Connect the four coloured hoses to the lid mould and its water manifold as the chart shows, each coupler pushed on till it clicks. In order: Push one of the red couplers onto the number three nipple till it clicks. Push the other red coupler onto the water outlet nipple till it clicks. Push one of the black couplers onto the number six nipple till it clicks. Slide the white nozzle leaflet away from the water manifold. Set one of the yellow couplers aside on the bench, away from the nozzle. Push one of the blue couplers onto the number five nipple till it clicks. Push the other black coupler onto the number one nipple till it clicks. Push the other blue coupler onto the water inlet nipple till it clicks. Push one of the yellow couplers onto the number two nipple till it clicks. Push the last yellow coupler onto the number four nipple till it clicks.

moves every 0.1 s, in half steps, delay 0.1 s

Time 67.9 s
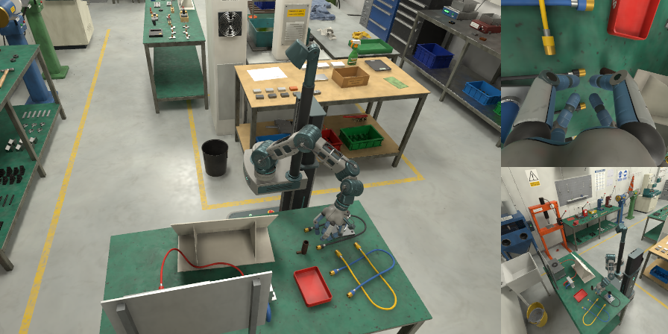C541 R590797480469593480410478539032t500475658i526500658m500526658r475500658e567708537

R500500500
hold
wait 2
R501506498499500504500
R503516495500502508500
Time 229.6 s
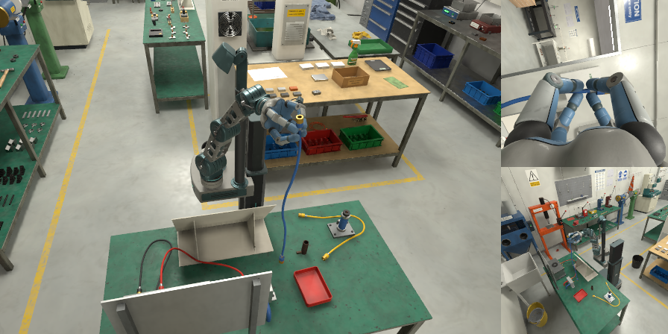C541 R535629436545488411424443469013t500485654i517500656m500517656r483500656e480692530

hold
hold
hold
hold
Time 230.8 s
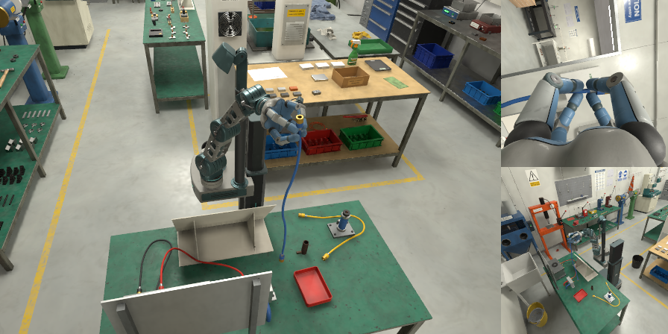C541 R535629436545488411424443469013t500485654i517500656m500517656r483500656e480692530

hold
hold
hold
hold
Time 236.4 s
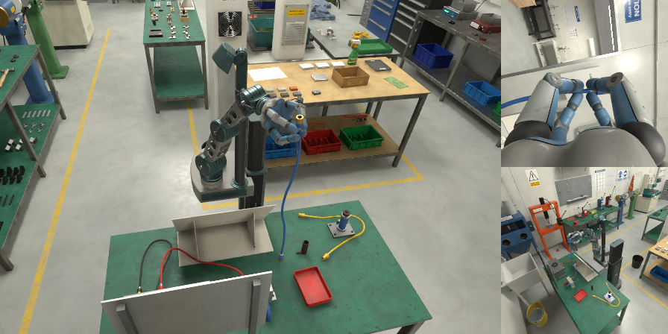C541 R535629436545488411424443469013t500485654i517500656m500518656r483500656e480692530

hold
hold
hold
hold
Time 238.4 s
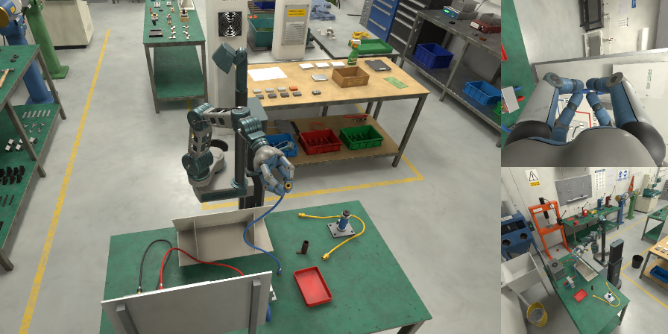C541 R531691440542534416436446445013t500485654i517500656m500518656r483500656e455688542

R455610482528504520500
R451608483528504520500
R444602483528504520500
R438598482529504520500
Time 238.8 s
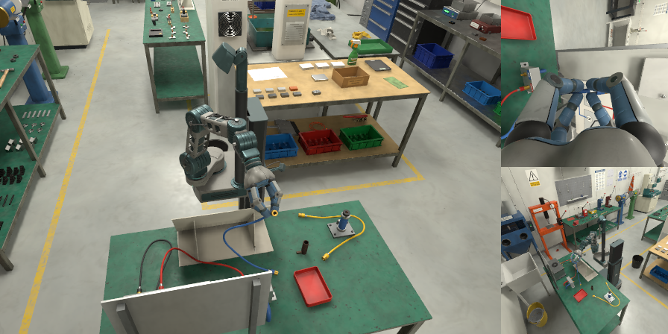C541 R521715436533556424442448437013t500485654i517500656m500518656r483500656e454689540

R427592481531504517500
R422588482533504517500
R419586481533504517500
R421586478531504517500
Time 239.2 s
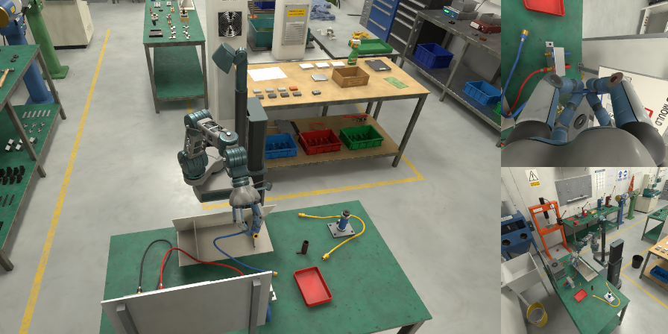C541 R505735433523575438446457428013t500485654i517500656m500517656r483500656e452691535

R419586479531504517500
R419586481531504519500
R420582484530506522500
R421578488527506524500
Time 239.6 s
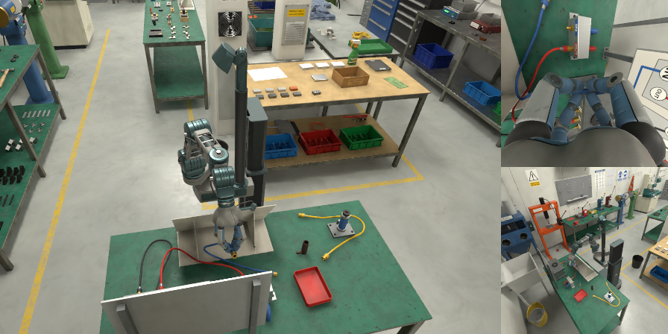C541 R487754429510590457449467420013t500486654i517500656m500517656r483500656e452695525

R422570494522508532500
R422566500517510537500
R425562506514510542500
R424558510511510545500
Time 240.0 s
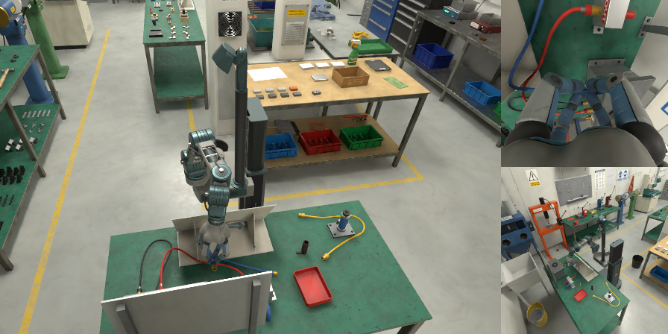C541 R470770428487595471452469418013t500485654i517500656m500517656r483500656e457700515

R426556510511510545500
R430556509508510543500
R436556501507508537500
R443554495505506528500
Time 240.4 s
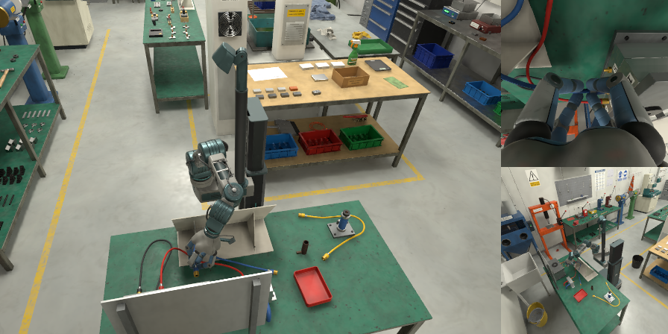C541 R454782430458589481457462418013t500485654i517500656m500517656r484500656e467706507

R458546490502504518500
R470536489
R485524489499500504500
R492512492
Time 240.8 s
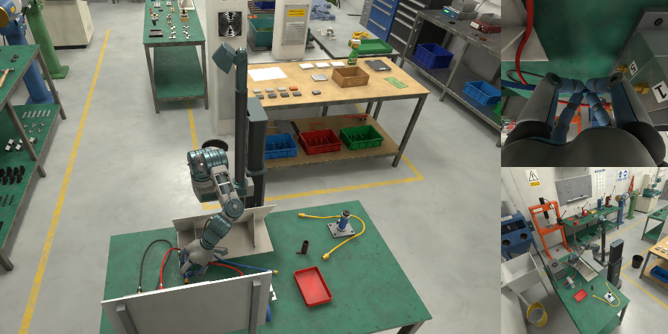C541 R445791428449584484459459419013t500485654i517500656m500517656r484500656e470713500

hold
hold
hold
R500500500
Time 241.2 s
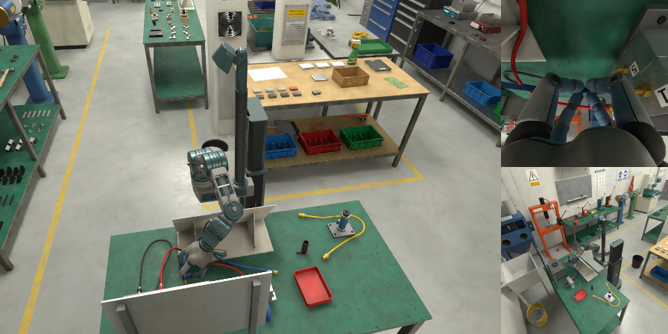C541 R445792427448584484459459419013t500485654i517500656m500518656r484500656e470715499

hold
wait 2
R500506500498500500500
R502516500496500499500
R504528499493498498500
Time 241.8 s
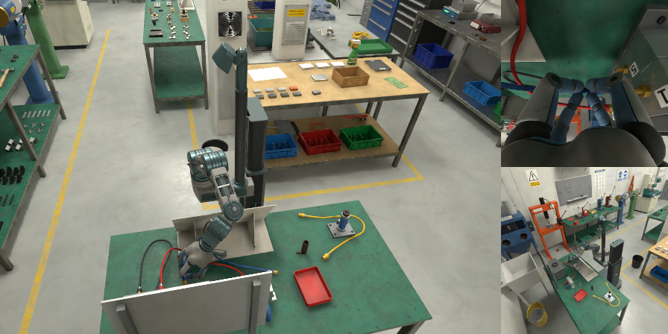C541 R445793427448584483459458419013t500486654i517500656m500518656r484500656e470715499

R503536497491498498500
R503538495493498498500
R504536493494498499500
R500526490
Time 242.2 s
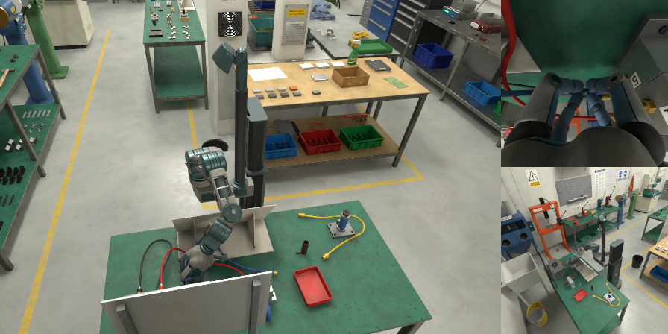C541 R445800426449583478459455421013t500486654i517500656m500518656r484500656e468715500

R499516488
R499508486500500498500
R501502485
R502500489
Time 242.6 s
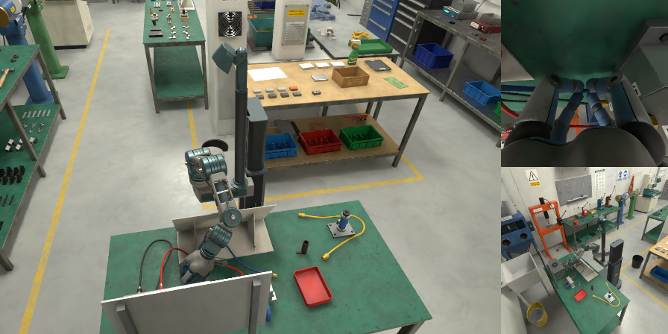C541 R445804424449583477459453421013t500486654i517500656m500518656r484500656e469718498

R502500493
hold
R500498498
hold
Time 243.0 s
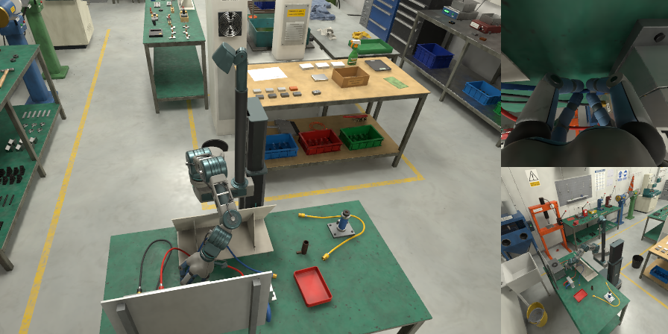C541 R446804422449583477459453421013t500486654i517500656m500518656r483500656e469720497

hold
Rt500508496i481500489m500481489r518500489
R501500496t500509496i480500489m500480489r519500489
R502500489
R503500487
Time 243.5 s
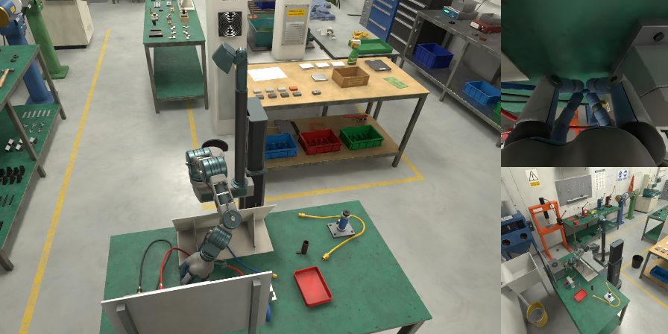C541 R446804422449583477459453421013t500486654i517500656m500518656r484500656e469720497

R504500485
R504500485i480500489m500479489
R506498482
R505498478m500479488
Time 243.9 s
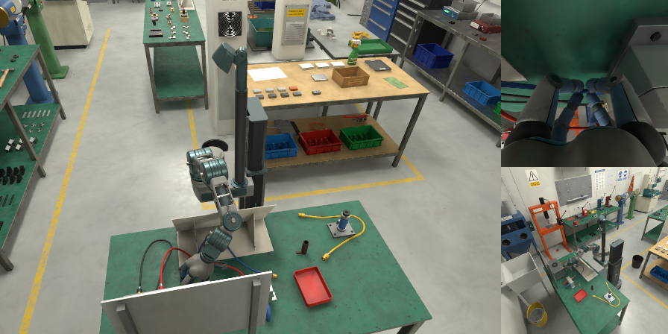C541 R446804420449583478459454421013t500486654i516500655m500517656r484500656e470722495

R506498476r520500488
R506500476
R506498474
R500502498500500500500
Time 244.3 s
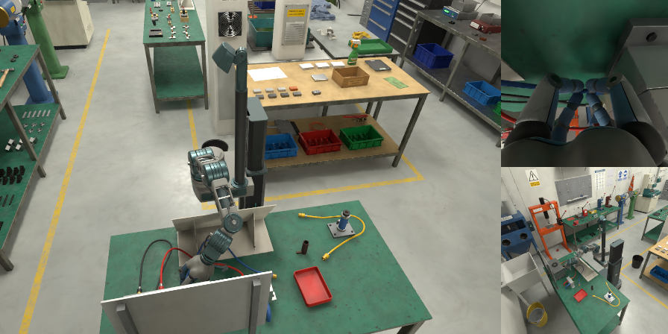C541 R446804419449583479459455421013t500485654i516500655m500517656r483500656e471724494

R500500498498498500500
hold
hold
hold
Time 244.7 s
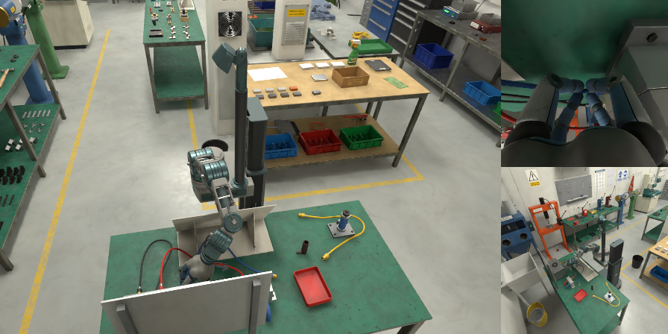C541 R446804419449583478459454421013t500486654i516500656m500517656r484500656e471723494

hold
R502498500496498499500
R501498504
R498498507
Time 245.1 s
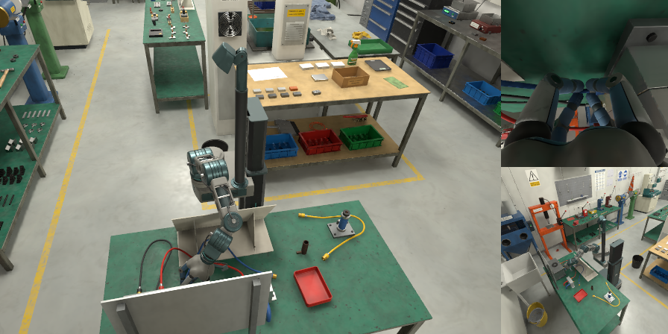C541 R446804419449583476459453422013t500486654i516500656m500517656r484500656e471722495

R500498508
R498498507
hold
hold
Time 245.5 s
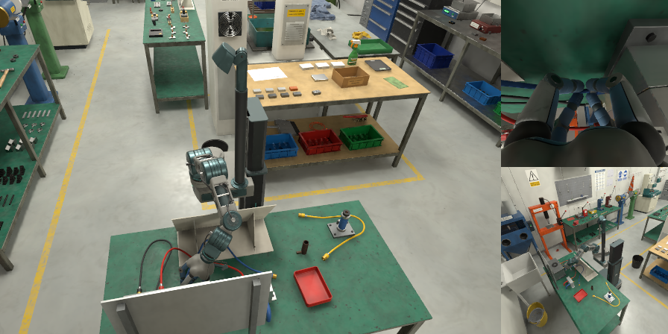C541 R446804420450583476460453422013t500486654i517500656m500518656r484500656e470721496

R500498502500500500500
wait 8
Rt500506497i483500490m500482490r516500490
Rt500498500i495500496m500494496r505500496
Rt500489503i507500501m500506501r493500501
R500498500t500487503i511500501m500510501r489500501
Rt500486504i511500503m500511502r489500502
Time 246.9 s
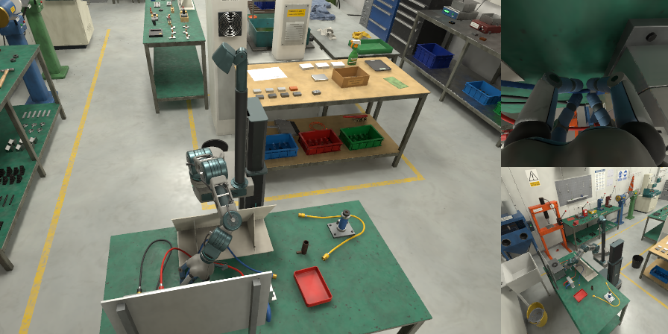C541 R446804420450583476459453422020t500481655i519500656m500520656r481500656e470721496

R500500500t500493502i510500502m500508501r492500501
Rt500498501i508500502m500503501r497500501
Rt500501500i502500500m500499500
R499498506i498500500m500499500r501500500
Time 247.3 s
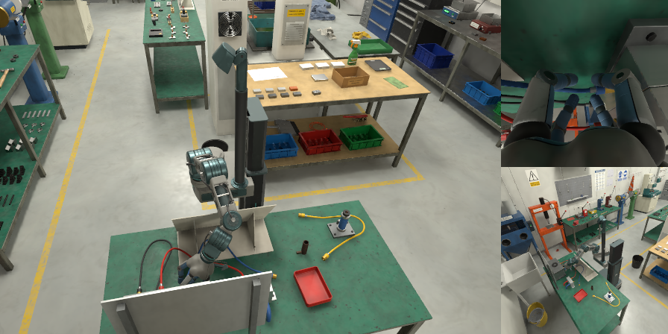C541 R446804420450583476460453422039t500471658i530500658m500529658r472500658e470721496

R499498513
R501488520502500501500
R505476528
R505456530501500496500
